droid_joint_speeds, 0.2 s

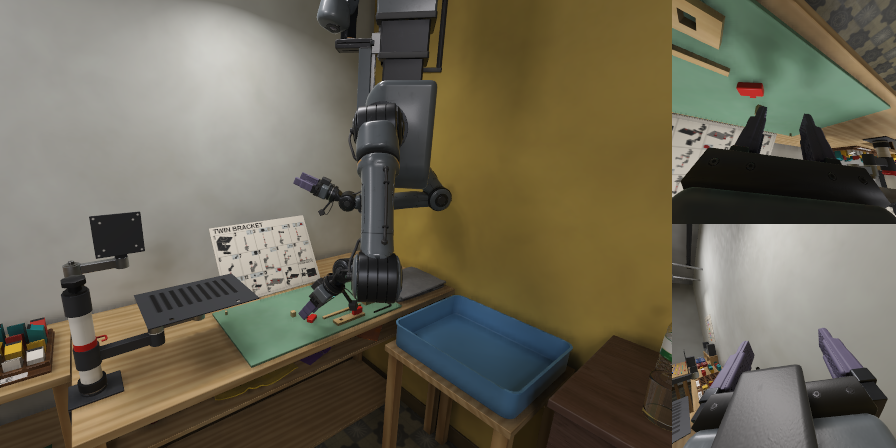R joints -44 20 -10 138 19 20 3, 376 -237 1212, 92 8 39, 6 -100 6, 94. L joints -6 38 -80 113 56 -45 13, 243 108 837, 60 -12 -79, 29 95 7, 48. Torso joints 642. Base. Camera -27 1059 1394, 19 -95 -26, -98 -20 2

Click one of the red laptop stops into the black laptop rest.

[0.00, 0.00, 0.01, 0.00, 0.00, 0.00, 0.01, 0.00, 0.03, -0.42, 0.27, -0.15, -0.35, -0.82, 0.24, 0.49, 0.000, 0.000, 0.000, 0.00]
